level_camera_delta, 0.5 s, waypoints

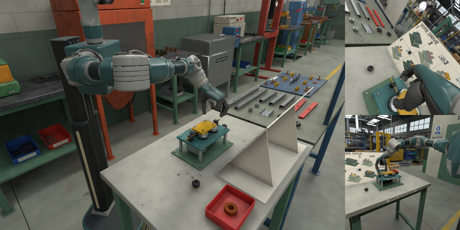R 163 415 808, -2 100 -1, 97 2 -23, 56, tips 15 11 125, 24 83 125, 7 83 125, -10 40 66, -22 39 59. Base. Camera 566, -1 46 89, 100 3 0

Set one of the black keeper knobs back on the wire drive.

R564513589503400499499t500500500i500500500m500500500r500500500l500500500 B500500500
